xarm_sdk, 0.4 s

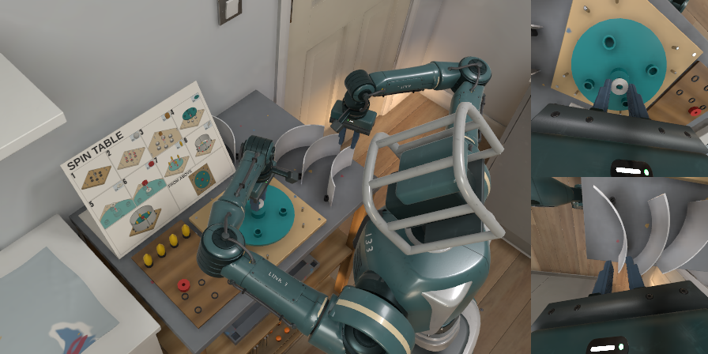R 337 -316 152, 0 0 -100, 99 14 0, 24. L 452 -44 100, 0 0 -100, -11 99 0, 28. Base. Camera 12 646 1282, 31 -52 -80, -84 -54 2
right.set_servo_cartesian([337.1, -316.2, 151.9, 180.0, 0.0, 98.0])
right.set_gripper_position(182)
left.set_servo_cartesian([451.8, -44.0, 99.7, 179.9, -0.2, -173.9])
left.set_gripper_position(217)
base.move(0.0, 0.0, 0.0)

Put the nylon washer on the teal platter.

right.set_servo_cartesian([337.0, -316.2, 152.0, 180.0, 0.0, 98.0])
left.set_servo_cartesian([451.5, -44.4, 95.3, 180.0, -0.2, -174.5])
left.set_gripper_position(4)
base.move(-0.2, 0.2, 0.0)
